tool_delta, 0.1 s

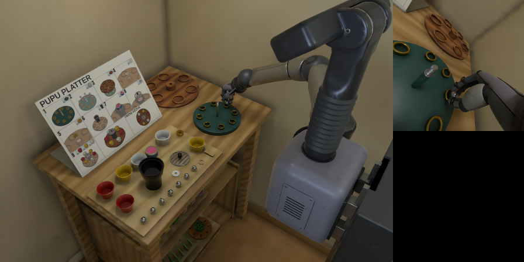R 130 932 1178, 0 100 0, -48 0 88, 11, tips 12 27 105, 21 50 106, 4 51 105, -9 36 47. Base. Camera 975, 0 68 73, 100 0 0

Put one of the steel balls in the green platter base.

R502501503500500500489t500499500i500501500m500501500r500500500 B500500500
